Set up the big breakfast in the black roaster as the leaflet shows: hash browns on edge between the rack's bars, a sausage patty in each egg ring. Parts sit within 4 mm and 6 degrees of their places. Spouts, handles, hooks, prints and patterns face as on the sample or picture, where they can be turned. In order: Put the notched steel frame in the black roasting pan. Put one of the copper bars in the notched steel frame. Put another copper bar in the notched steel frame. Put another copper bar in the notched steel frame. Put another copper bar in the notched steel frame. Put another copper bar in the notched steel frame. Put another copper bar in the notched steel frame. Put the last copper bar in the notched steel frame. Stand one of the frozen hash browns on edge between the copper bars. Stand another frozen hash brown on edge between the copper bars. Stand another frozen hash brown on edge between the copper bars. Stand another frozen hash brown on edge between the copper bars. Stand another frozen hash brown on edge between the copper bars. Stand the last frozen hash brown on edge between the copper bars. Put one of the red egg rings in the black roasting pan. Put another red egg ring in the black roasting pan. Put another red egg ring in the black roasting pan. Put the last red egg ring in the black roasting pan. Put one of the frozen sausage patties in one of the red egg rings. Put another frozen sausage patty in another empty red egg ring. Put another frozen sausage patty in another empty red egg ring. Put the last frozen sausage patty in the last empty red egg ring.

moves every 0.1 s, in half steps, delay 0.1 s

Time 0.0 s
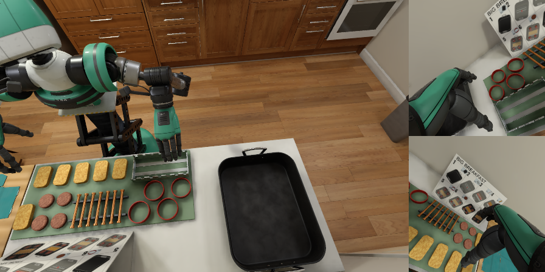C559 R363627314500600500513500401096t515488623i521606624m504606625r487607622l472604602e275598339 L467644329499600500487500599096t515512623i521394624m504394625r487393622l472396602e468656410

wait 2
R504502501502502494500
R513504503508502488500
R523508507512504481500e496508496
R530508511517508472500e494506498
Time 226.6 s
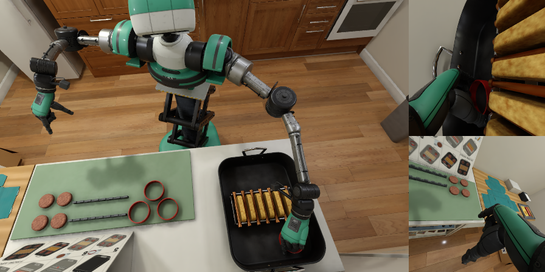C559 R349660363501600499455499411065t515493625i515601625m506544574r490540566l479539560e337636464 L578706262534590471562502578063t515507624i515401626m506457574r490460566l479461560e570645375

L499442499
L492434503
L476422508500502500500
L457418515500506500500
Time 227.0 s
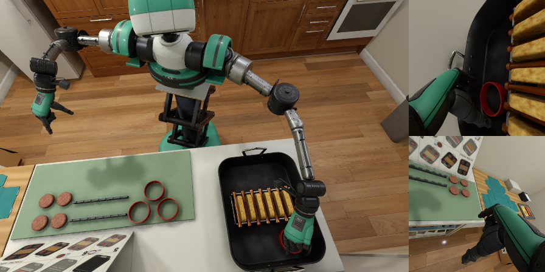C559 R349660363501600499455499411065t515493625i515601625m506544574r490540566l479539560e337636464 L577695262534590471562502578063t515507624i515401626m506457574r490460566l479461560e571642376

L431424524500508500500
L414440531500512500500
L399460536500514500500e517484523
L392476538500518500500e512486516
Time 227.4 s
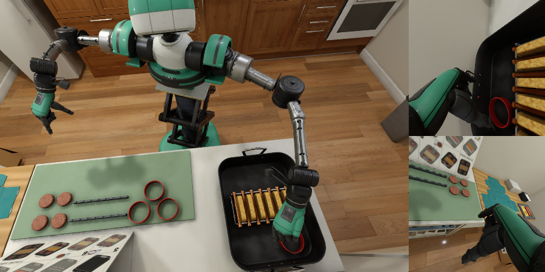C559 R349660363501600499455499411065t515493625i515601625m506544574r490540566l479539560e337636464 L563681267532589468567502574063t515507624i515401626m506457574r490460566l479461560e575638381

L386488538500518500500
L388496539501518501500
L386498538501518501500
L388500539501520501500
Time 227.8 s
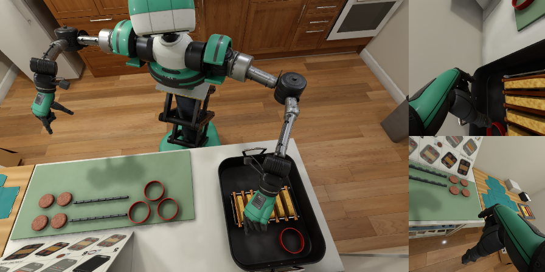C559 R349660363501600499455499411065t515493625i515601625m506544574r490540566l479539560e337636464 L540678274528589464576502565063t515507624i515401626m506457574r490460566l479461560e577636384

L385500539501520501500
L388498539501518501500
L388500539501518499500
L388500539500518500500
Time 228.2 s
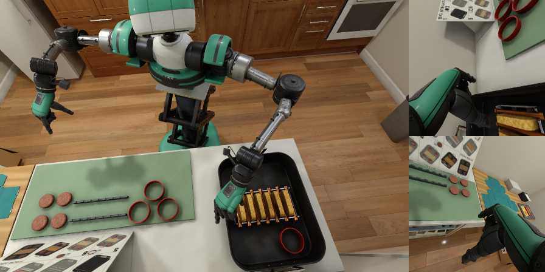C559 R349660363501600499455499411065t515493625i515601625m506544574r490540566l479539560e337636464 L517678282523590462584502555063t515507624i515401626m506457574r490460566l479461560e576637382

L386500538500518500500e477494472
L386498538501518501500
L386496538501520501500
L388502539501520501500
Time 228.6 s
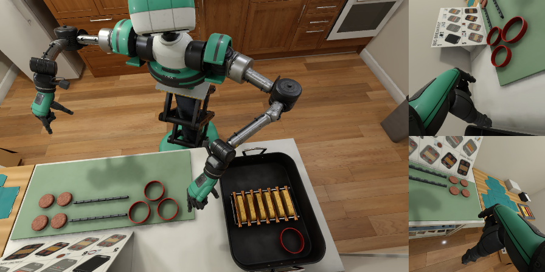C559 R349660363501600499455499411065t515493625i515601625m506544574r490540566l479539560e337635465 L494678289518590459590502544063t515507624i515401626m506457574r490460566l479461560e571636376

L389500538500518500500
L388502539500518500500e451496456
L388504539500518500500e448496456
L389510538500518500500e442500457
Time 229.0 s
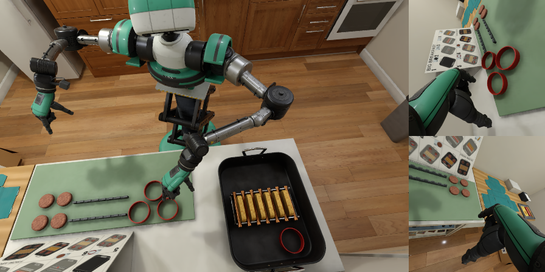C559 R349660363501600499455499411065t515493625i515601625m506544574r490540566l479539560e337635465 L471679297513590458595501532063t515507624i515401626m506457574r490460566l479461560e562637367

L393524536500518500500e441508461
L401536533500518500500
L422554527501518501500
L445564520501514501500
